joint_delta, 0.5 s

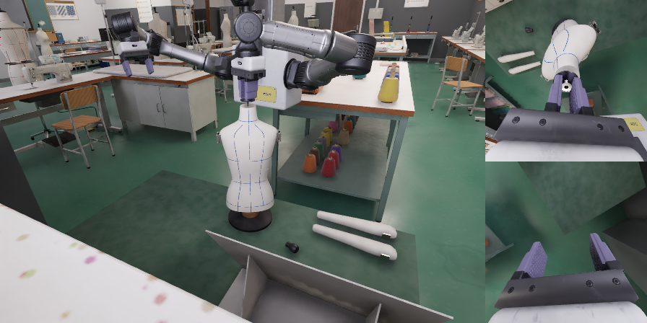R joints 119 47 -97 91 121 -86 -32, 541 -230 483, 8 34 -94, 98 -21 1, 74. L joints 116 47 -94 94 -71 102 31, 524 265 455, 1 -1 -100, -31 -95 0, 16. Torso joints 268. Base. Camera 1167 736 647, -70 -54 -46, -60 80 -3

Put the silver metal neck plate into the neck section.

L488506497513491487503484
